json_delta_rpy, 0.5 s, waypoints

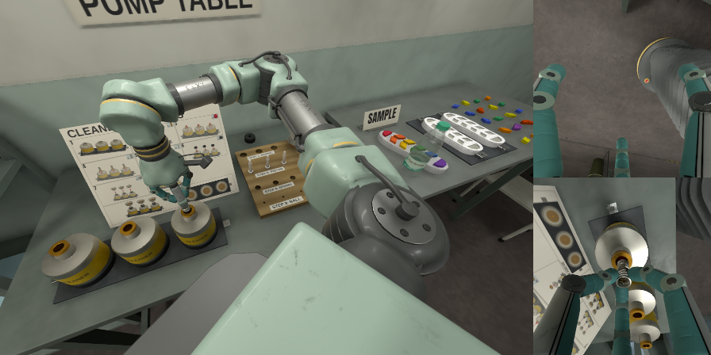R 427 -145 168, 0 0 -100, -27 96 0, 15, tips 0 -14 146, 15 8 146, -13 7 147. L 301 384 188, 0 0 -100, 33 -95 0, 142, tips 0 82 147, 71 -41 147, -71 -41 147. Base. Head -50 48. Camera 76 -59 567, 43 -52 -74, -77 -64 0

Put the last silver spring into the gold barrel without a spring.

{"right": {"position": {"x": 1.7, "y": -1.1, "z": -5.2}, "grip": 0.00, "thumb": {"thumb_x": 0.0, "thumb_y": 6.2, "thumb_z": -3.0}, "index": {"index_x": -7.1, "index_y": -4.1, "index_z": -3.6}, "middle": {"middle_x": 7.2, "middle_y": -5.7, "middle_z": -4.0}}, "left": {"position": {"x": 0.1, "y": 0.2, "z": -0.1}}}
